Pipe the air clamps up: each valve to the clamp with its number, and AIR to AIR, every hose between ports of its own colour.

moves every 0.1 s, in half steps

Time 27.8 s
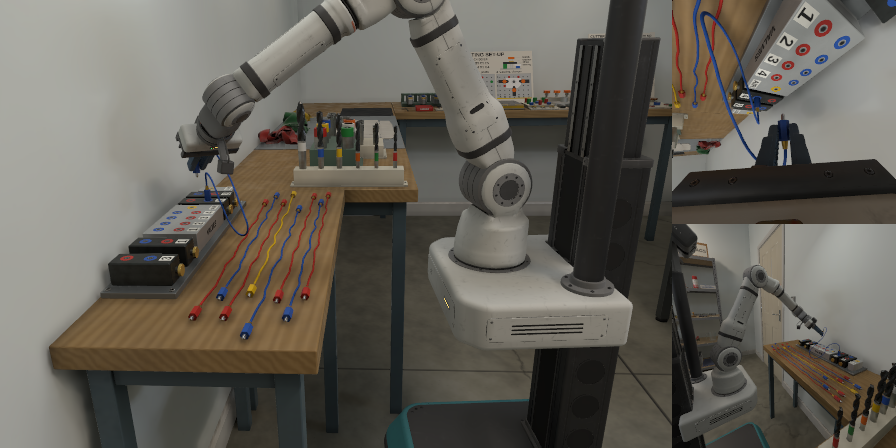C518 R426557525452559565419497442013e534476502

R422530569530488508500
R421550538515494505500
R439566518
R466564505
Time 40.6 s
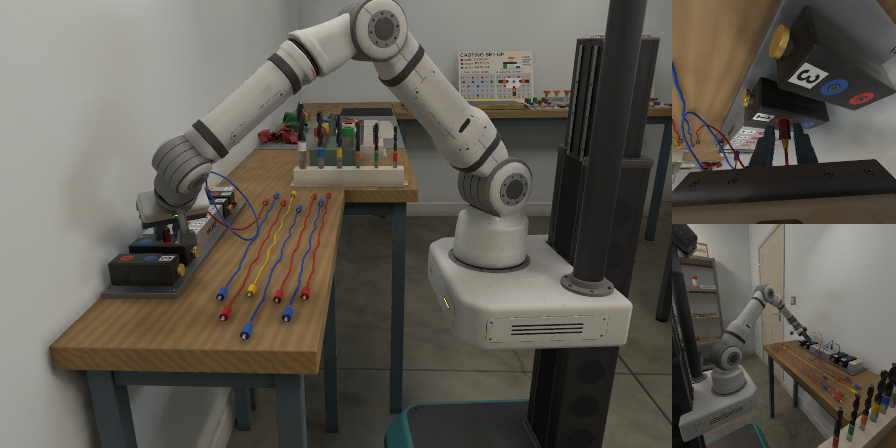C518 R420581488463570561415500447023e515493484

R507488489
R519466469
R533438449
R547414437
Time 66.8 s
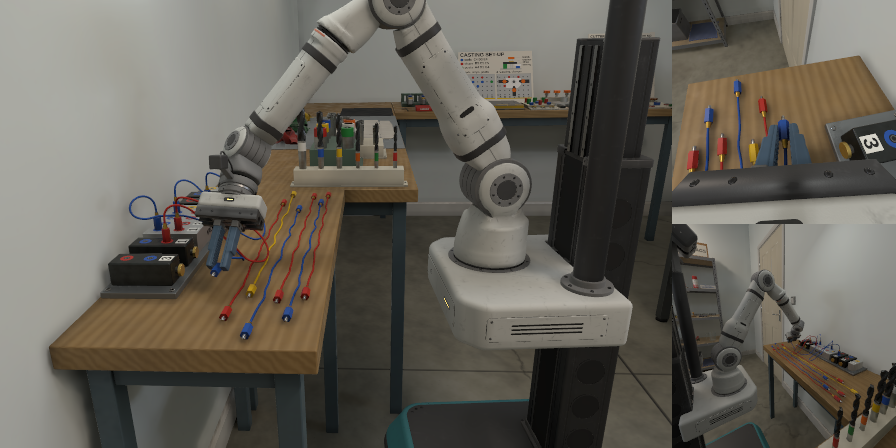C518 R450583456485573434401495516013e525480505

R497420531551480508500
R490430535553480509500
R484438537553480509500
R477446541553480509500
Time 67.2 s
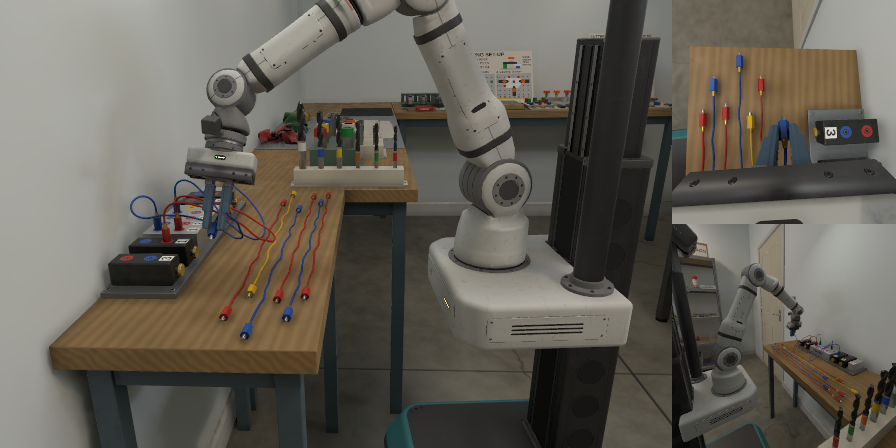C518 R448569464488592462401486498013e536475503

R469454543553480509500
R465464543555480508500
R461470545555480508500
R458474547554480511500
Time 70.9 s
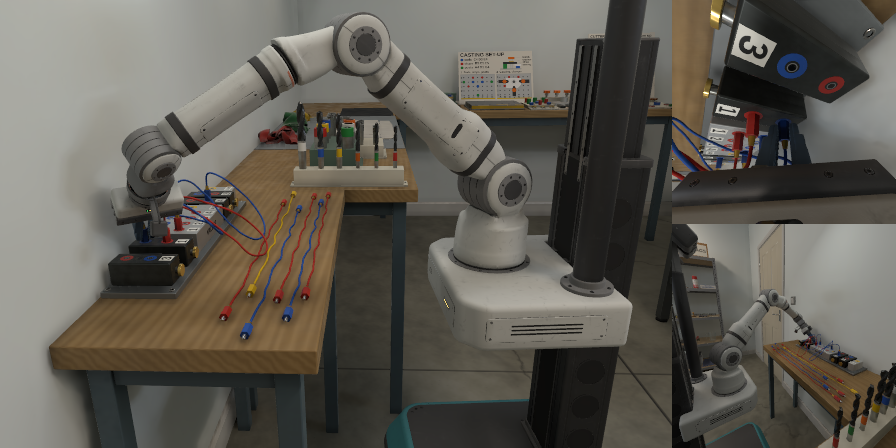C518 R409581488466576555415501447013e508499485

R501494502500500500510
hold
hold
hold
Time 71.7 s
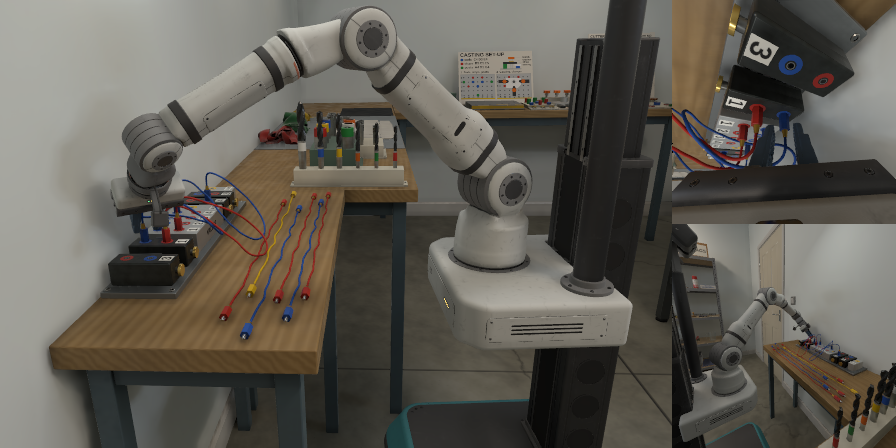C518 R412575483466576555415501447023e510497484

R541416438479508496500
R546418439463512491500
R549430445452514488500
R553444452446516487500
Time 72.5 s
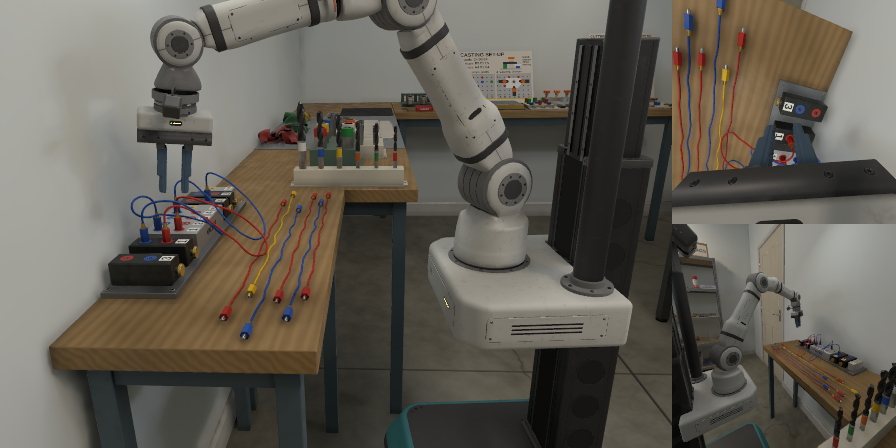C518 R435553463487599500405487471023e527481493

R575500474444516483500
R574512476444516483500
R571522476444516486500
R567536476444518486500
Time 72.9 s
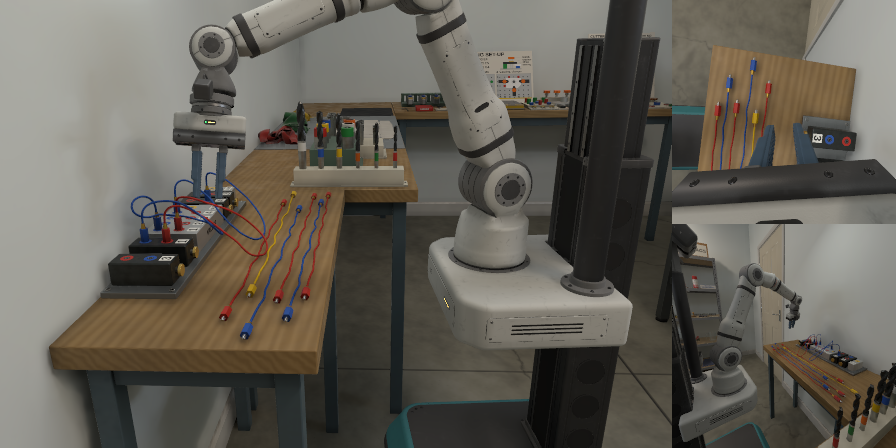C518 R450556458494593463402489486023e538475501

R559550474445518485500
R542568472445516485500
R526582474445516485500
R509590476454514487500
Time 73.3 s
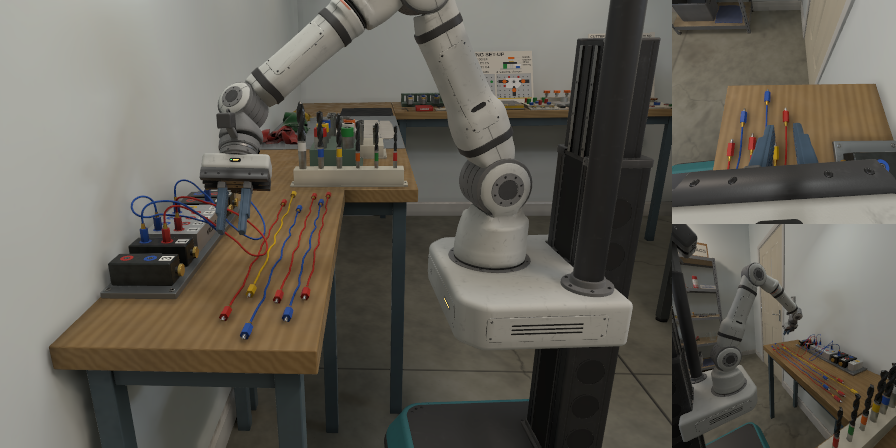C518 R458571452497573432400497501023e536475504

R502588478465512490500
R501574481481506495500
R501554486
R501528493498500501500
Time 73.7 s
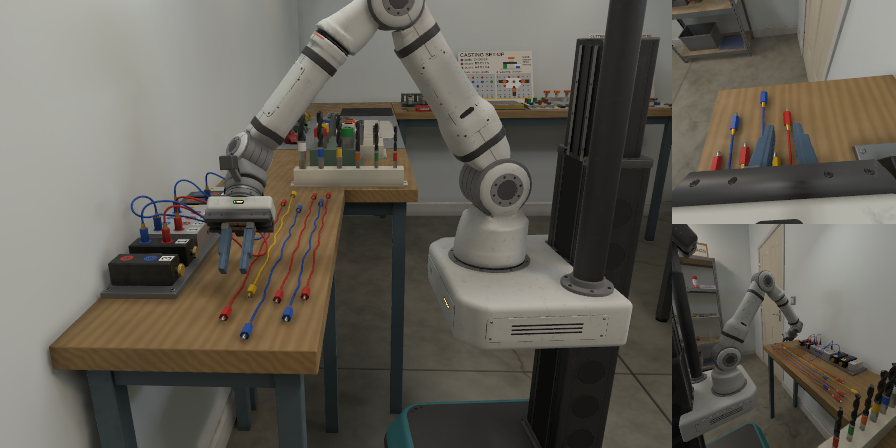C518 R458584449497564423400501505023e525481504

R501510497
hold
hold
R494518473
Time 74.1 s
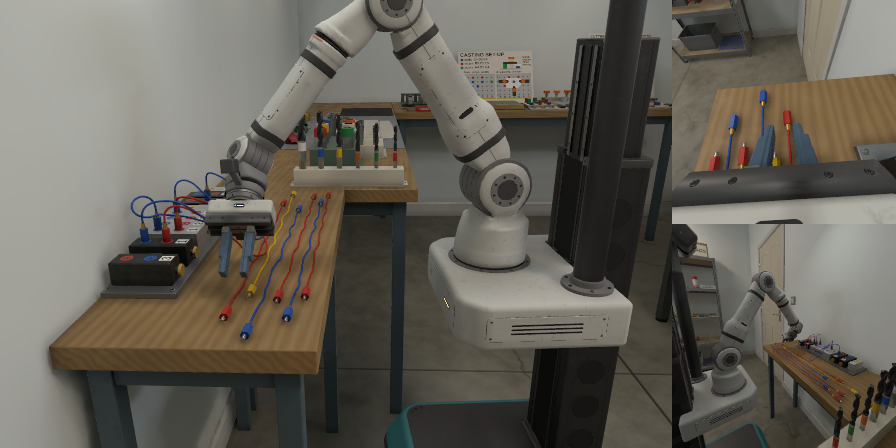C518 R458585449496564423400500505023e524481503

R489538449502502499500
R491552443
R495546459
R498534480
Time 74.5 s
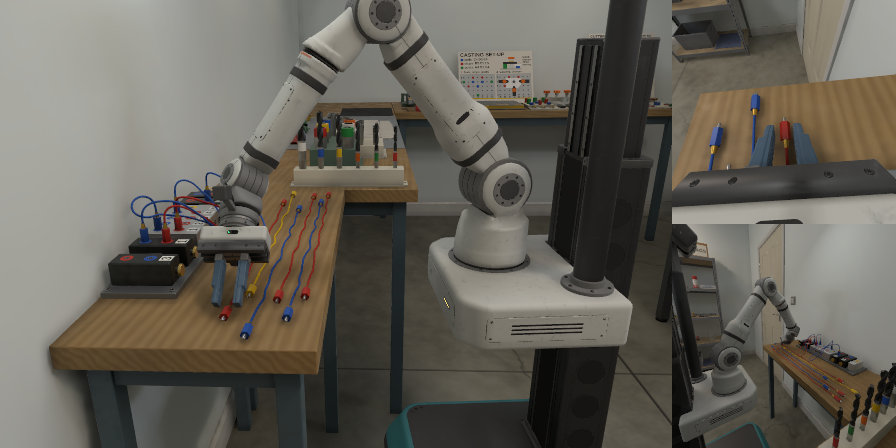C518 R456595439496564424400501506023e518486498

R500522491
R500510500
hold
R501502502500500500500
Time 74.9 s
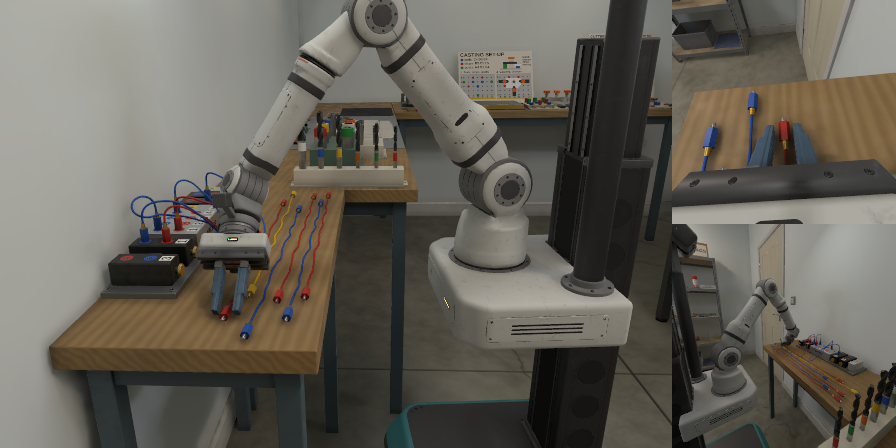C518 R456596438496564423400500506023e516488497

hold
R501502502500500500477
hold
hold
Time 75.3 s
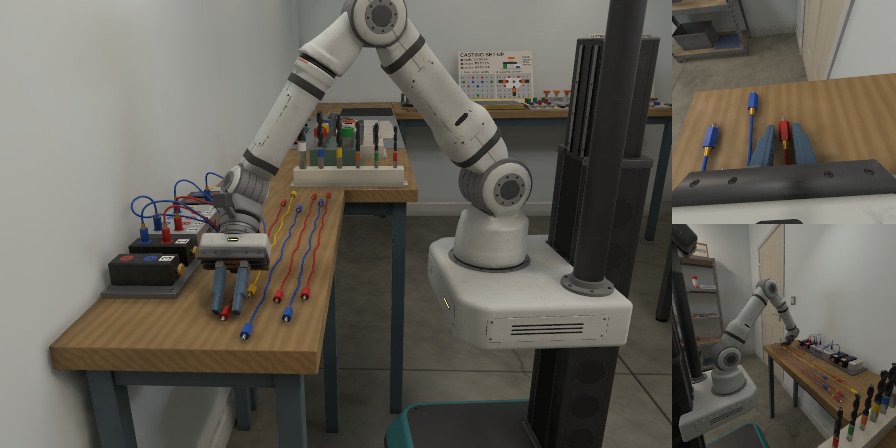C518 R456596438495564423400500506017e516488497

hold
R500502500
hold
R501498502
R500472509
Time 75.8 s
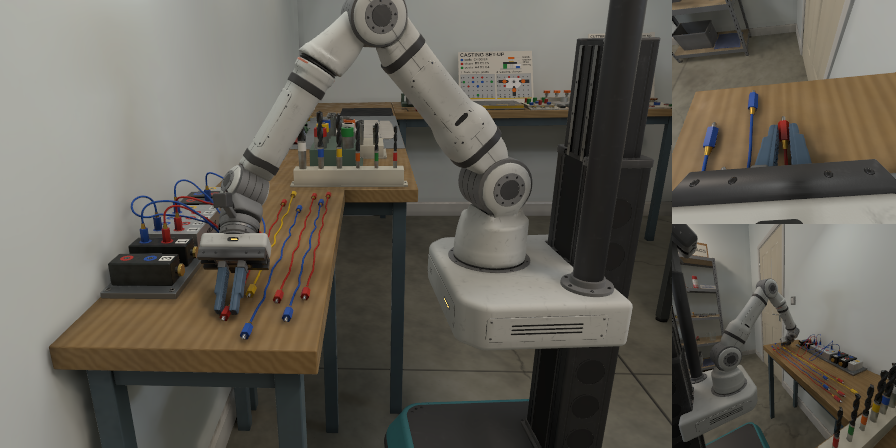C518 R456596438496564423400500506013e516488497

R500438521503498501500
R499406535518492508500
R499394547534482515500
R494400559547476522500
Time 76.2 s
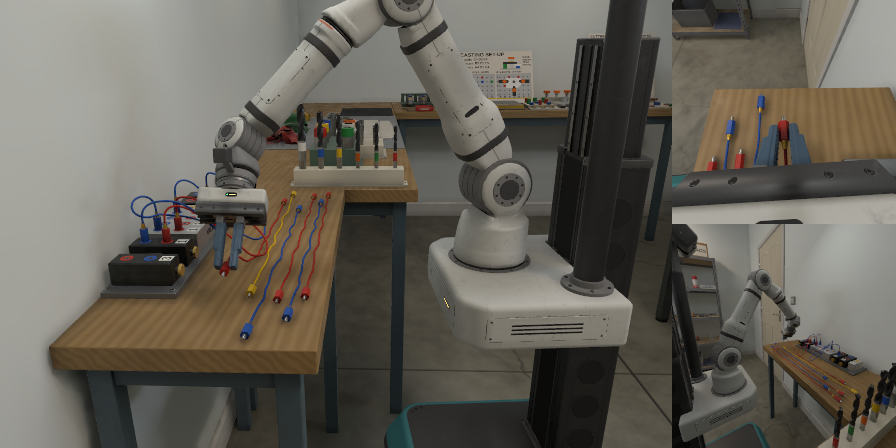C518 R456578446496575434400493497013e528479500

R488416569551476521500
R482436577552476523500
R480452583552474523500
R479464585552474523500
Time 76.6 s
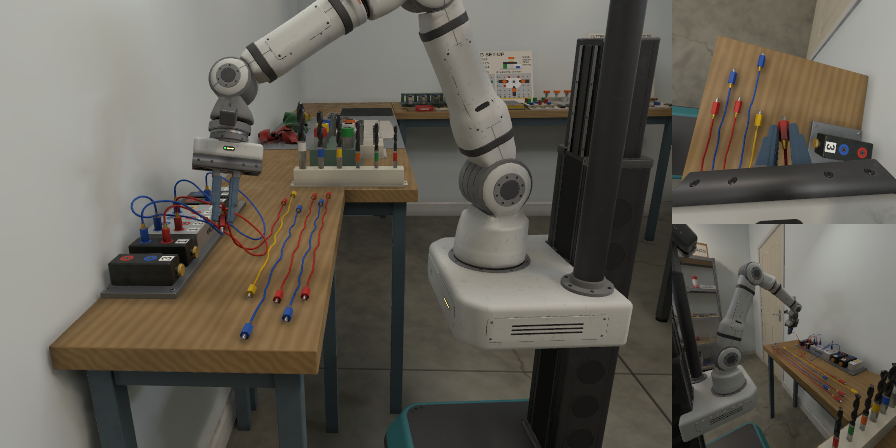C518 R453565462492593463405481475013e539474502

R477470585554474522500
R477474585554474522500
R475478586554474522500
R474482588552474523500
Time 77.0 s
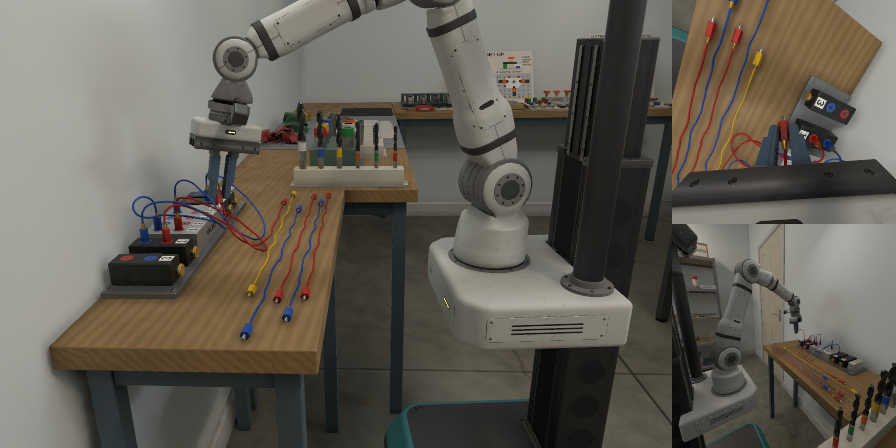C518 R448560480480598496415481451013e543472503

R474484588552474523500
R471486590552474523500
R466486590554472522500
R456492596554472522500
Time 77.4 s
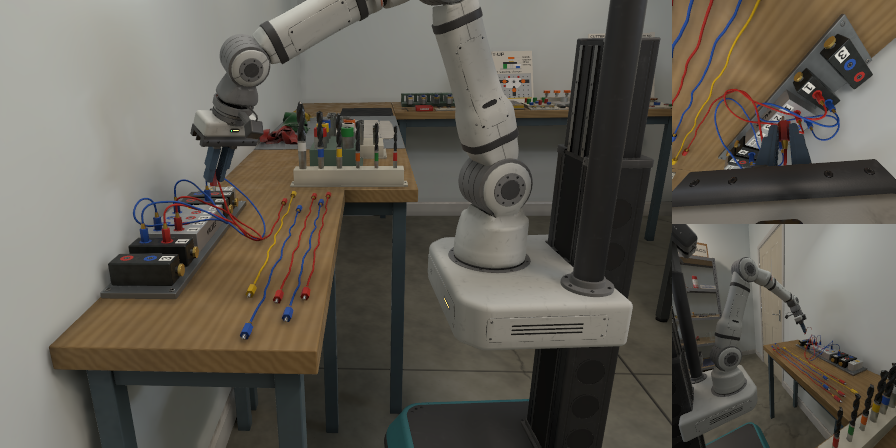C518 R441557498462589525428489431013e547471504

R447500597551474521500
R427520578539482517500
R413540554528488512500
R421562527
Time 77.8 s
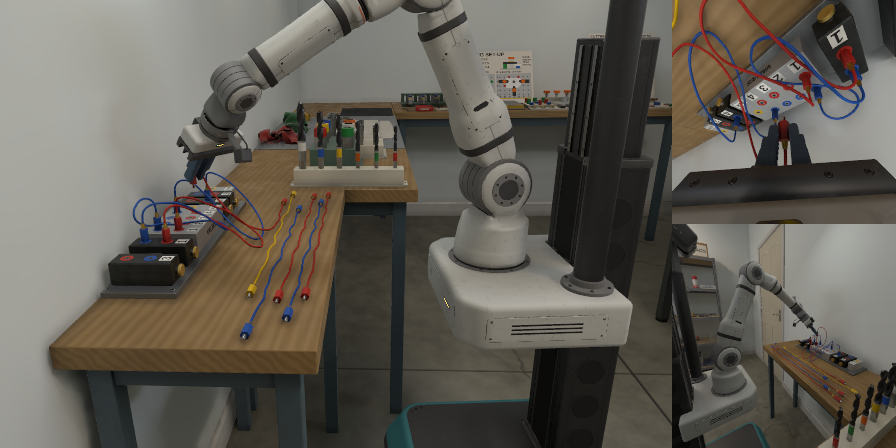C518 R426562512450576541438501422013e539474504

R447570512505496502500
R474562503
R491550500
R500528500
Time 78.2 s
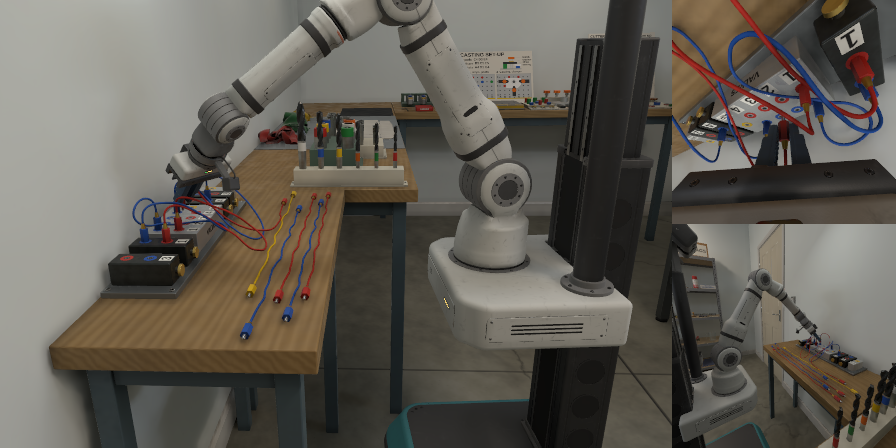C518 R421573513449576541438501421013e528479503

hold
hold
hold
R501516502
R501530502498502501500
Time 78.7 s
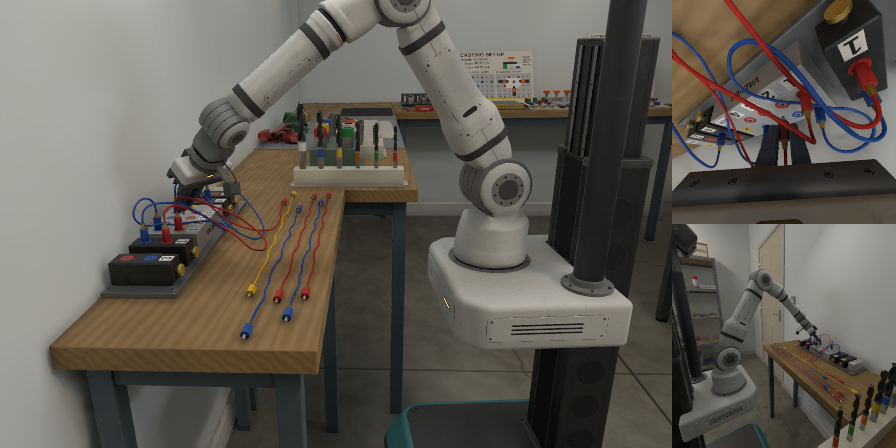C518 R421576513449576541438501421013e527480502

R501534502
R500526500
R502528499499500498500
R501532502498500497500
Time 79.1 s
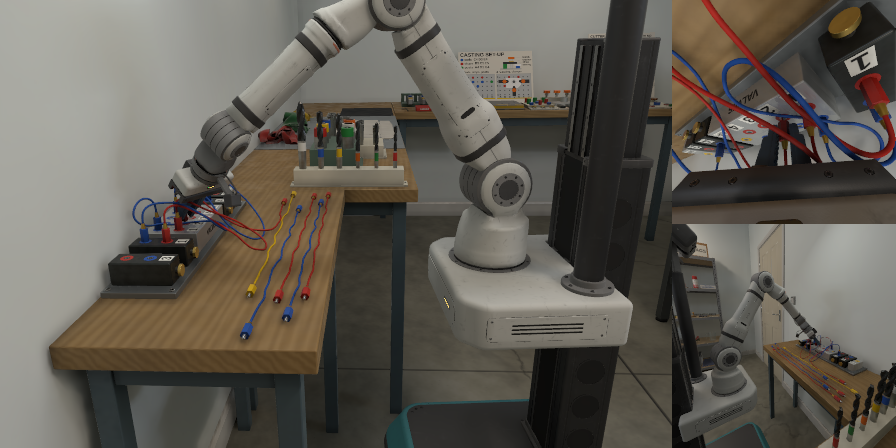C518 R421580513449575541438500422013e524481502

R499544503493500492500
R499554503491500489500
R499554503
R499544503
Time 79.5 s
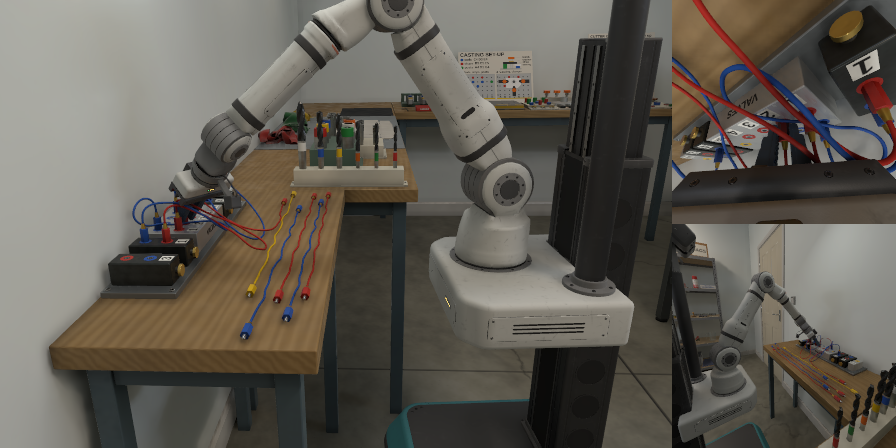C518 R421582513449576539438499422013e523482502

R501530502499500494500
R501514502501500497500
R501504502502500499500
R501498502502500499500
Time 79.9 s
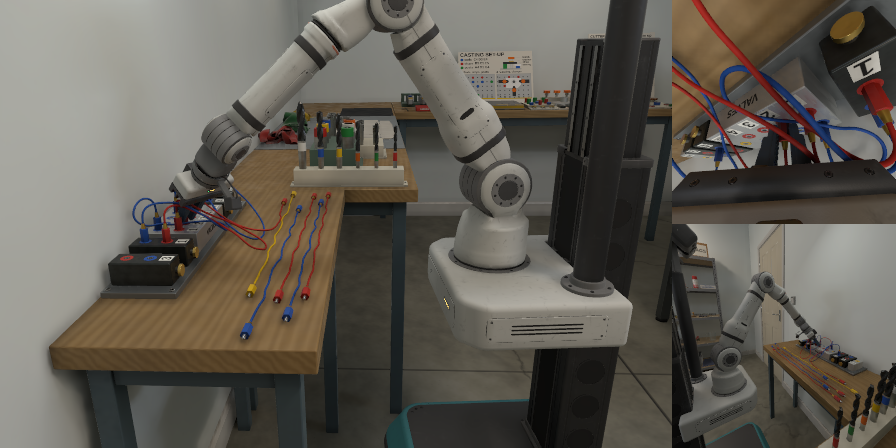C518 R421582513448576540438500422013e524482502

hold
R501496502
hold
hold
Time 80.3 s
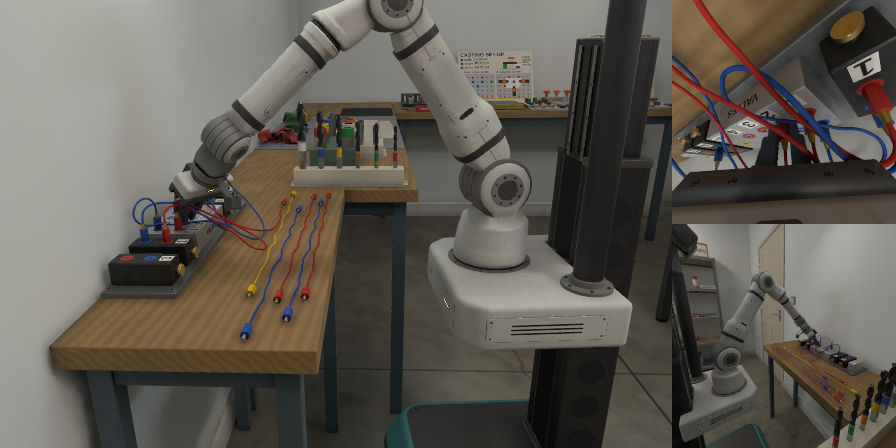C518 R421582513449576540438500422013e524482502

R501496502501500502510
R501496502501500502505
hold
hold
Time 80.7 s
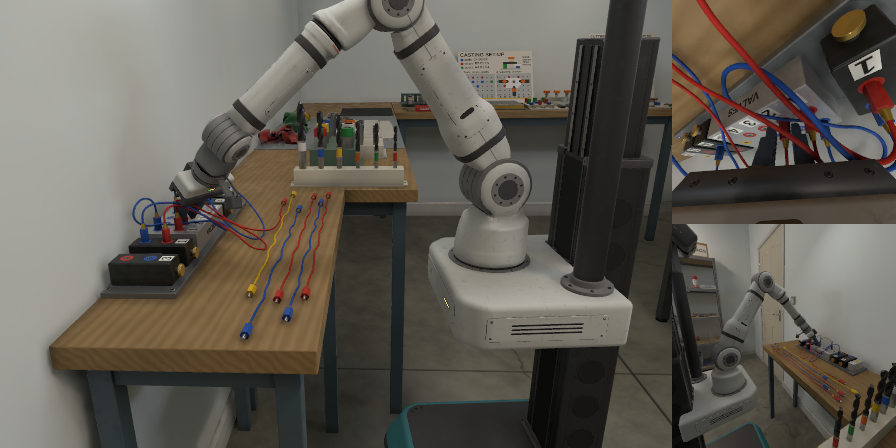C518 R421581513448575540438500421018e524481502

R509488492
R525466479
R543436466501498497500
R558416460503496494500
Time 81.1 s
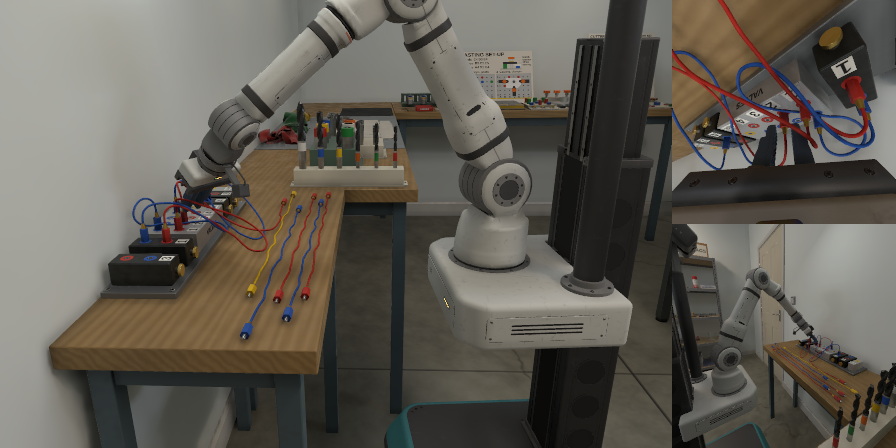C518 R427572509449576540439501421018e530478501

R566412470507488484500
R568418489512474472500
R561436518516464463500
R553456546517460458500
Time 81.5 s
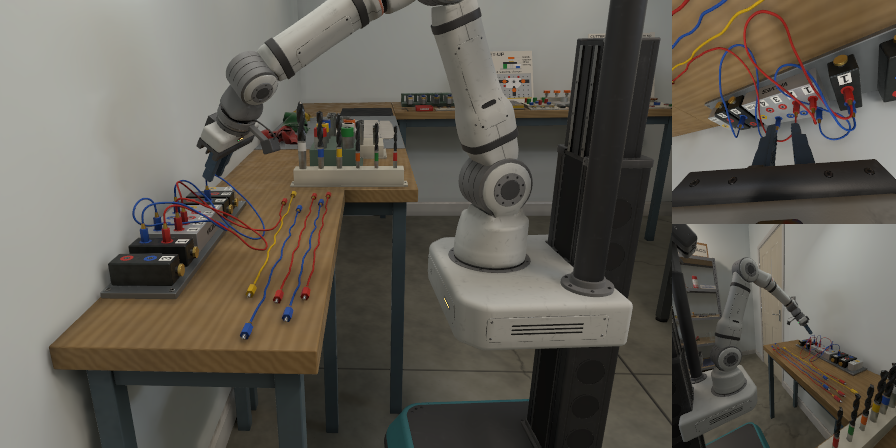C518 R440557508457581538457519412018e546471504

R544474562519460457500
R539482570519462457500
R535490570520462459500
R531494570520460459500
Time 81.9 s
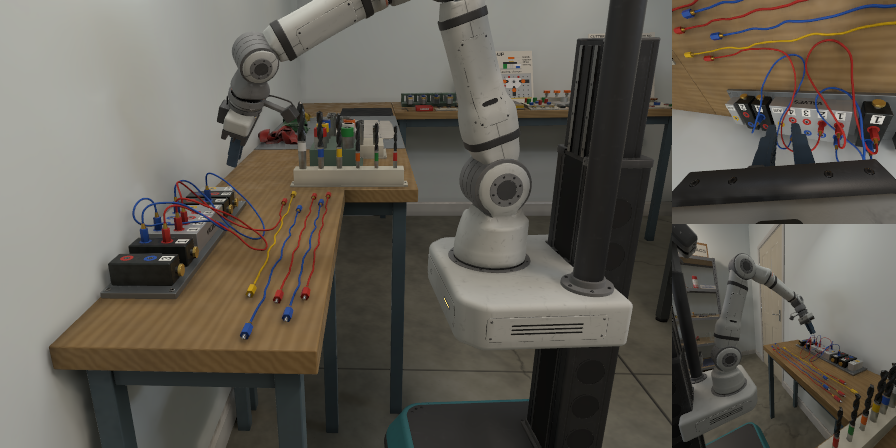C518 R448554522471587540491539408018e550469508

R526498570520460459500
R525498569519462457500
R522500568519462457500
R521502566520460459500
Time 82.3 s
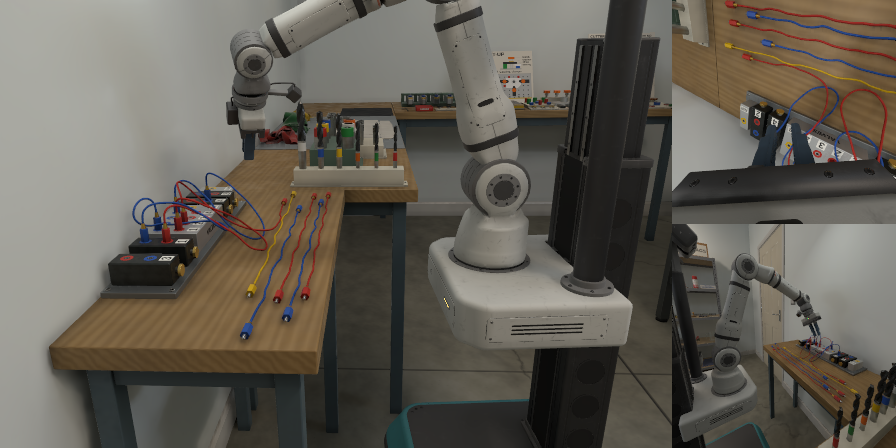C518 R453554536486588545529547417018e548470511

R522506568518460460500
R522506568518462460500
R522508568520462459500
R521510566520460459500
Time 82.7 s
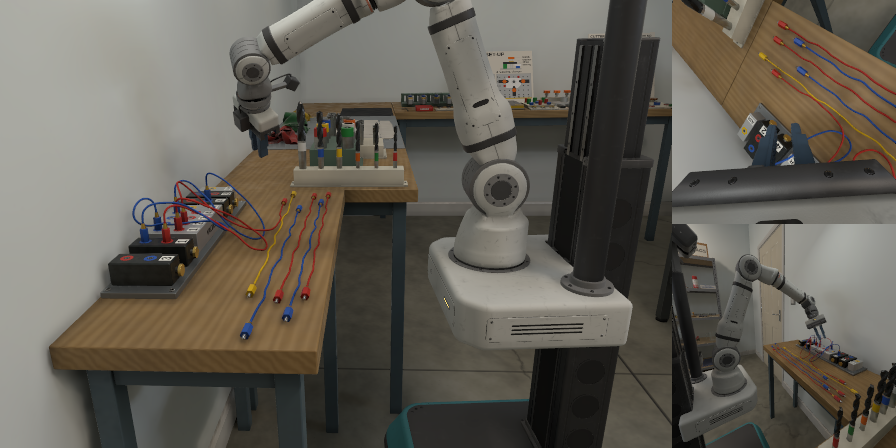C518 R458556550497584554563544436018e545471513

R522514568520460459500
R523516570518460460500
R523524570518462460500
R521532569520462459500
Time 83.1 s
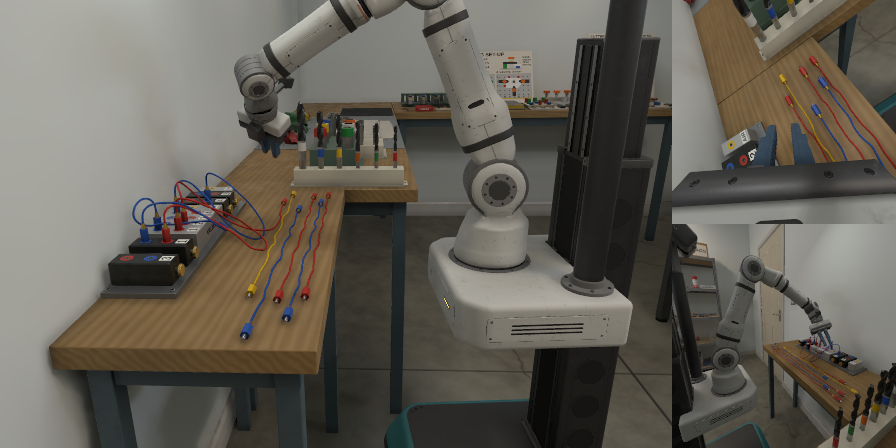C518 R462560564503576565588528462018e542472516

R518548564519460457500
R514562557517460458500
R511576547516466463500
R506588535515474473500
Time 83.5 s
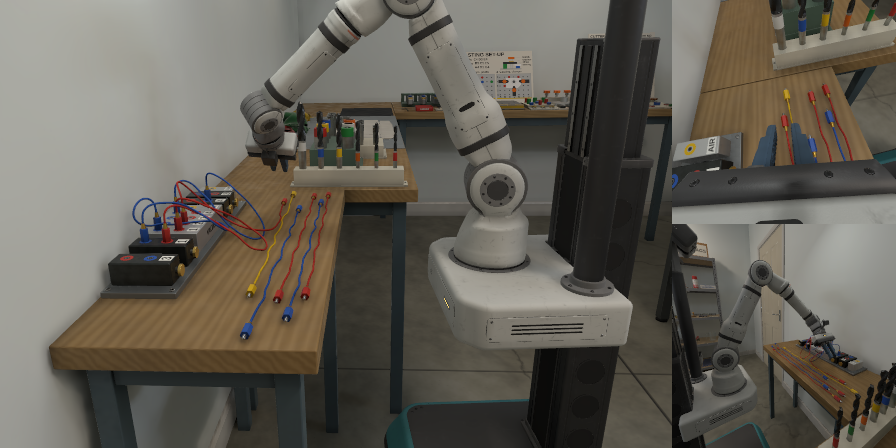C518 R465573575505566575599505489018e534476519

R504584523509484483500
R503568517503492494500
R501542511
R500518504
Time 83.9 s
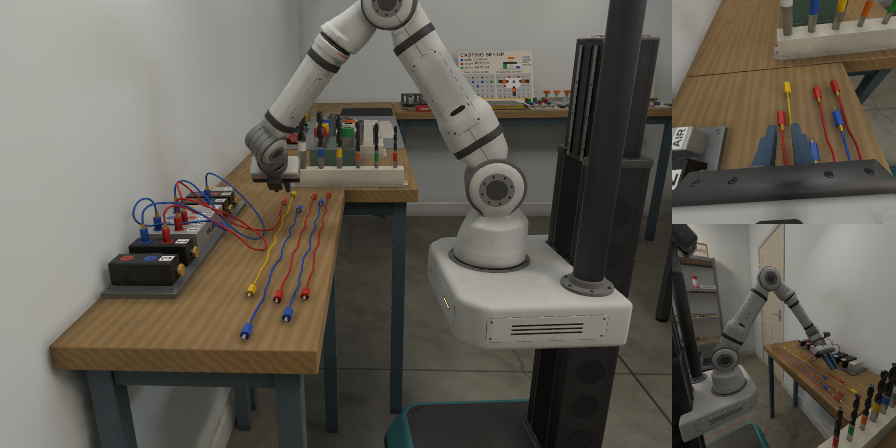C518 R465585578505564577600500494018e525481521

hold
hold
hold
hold
R495518528499498498505
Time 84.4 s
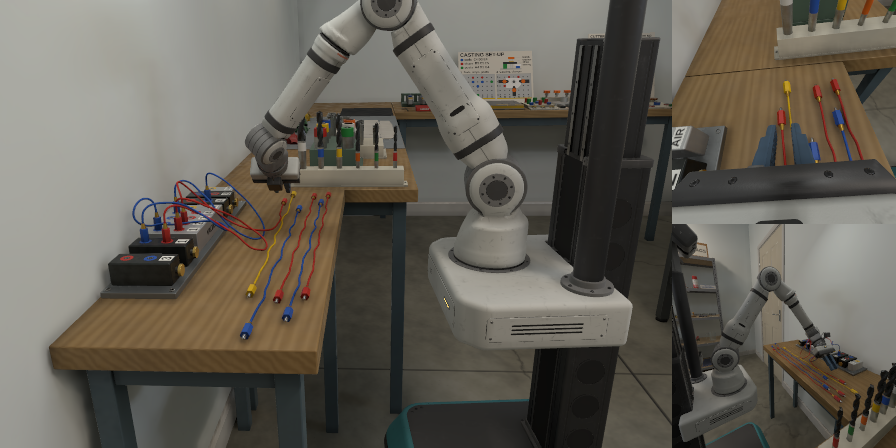C518 R465585579504564577600500494018e525481521

R490538552
R493550557
R499546539
R503534521
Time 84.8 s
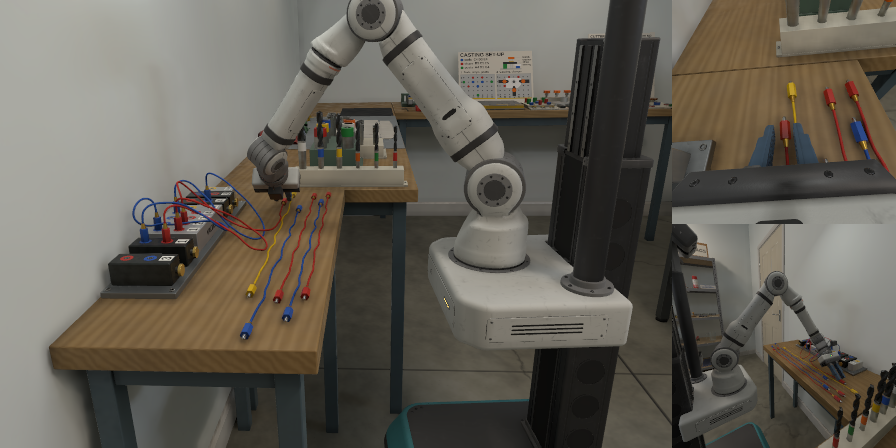C518 R464595588504564576600499495023e519486527

R500522509
R499510503
hold
R500508500
hold
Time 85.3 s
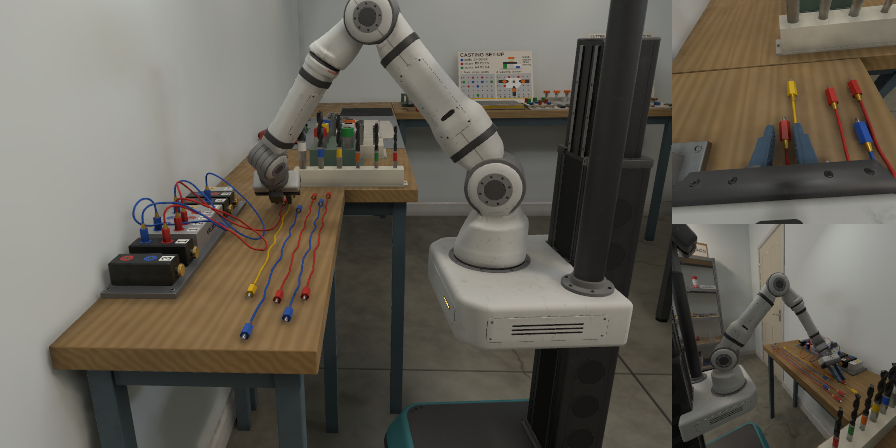C518 R464596589504564577600499495023e518487528

R500508500498500501477
hold
hold
hold
hold
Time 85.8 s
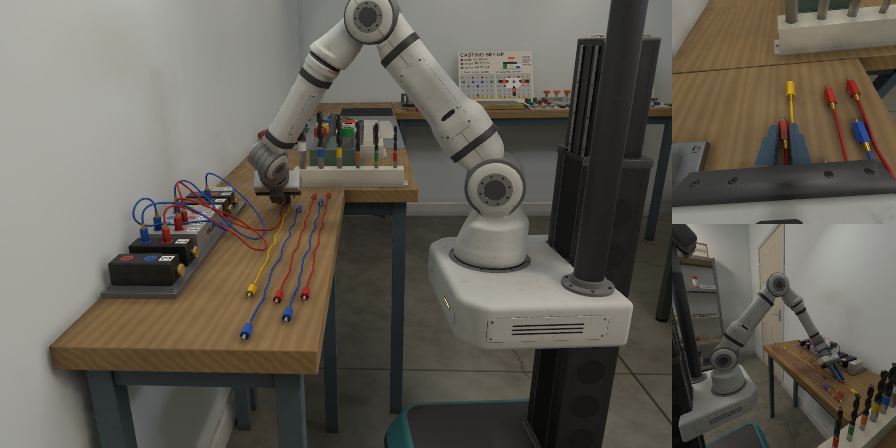C518 R465596589505564577600499495013e518487528

hold
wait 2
R495478491497500502500
R495448482491502505500
R497422474474508510500
